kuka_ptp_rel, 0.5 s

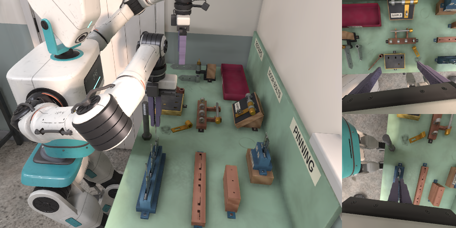R joints 119 36 -90 113 -62 95 -5, 357 -115 1044, 0 0 -100, 99 -11 0, 5. L joints 130 40 -100 86 119 -108 47, 448 232 1134, 0 0 -100, 0 -100 0, 128. Torso joints 312. Base. Camera 401 -770 1545, 1 81 -58, 100 0 2

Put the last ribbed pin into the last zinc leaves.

R: PTP_REL {A1 -1.64, A2 -0.01, A3 -0.95, A4 1.85, A5 -2.33, A6 -1.74, A7 1.20}
R: GRIP(0.3)
L: PTP_REL {A1 0.07, A2 0.11, A3 0.02, A4 0.10, A5 0.02, A6 -0.03, A7 0.02}
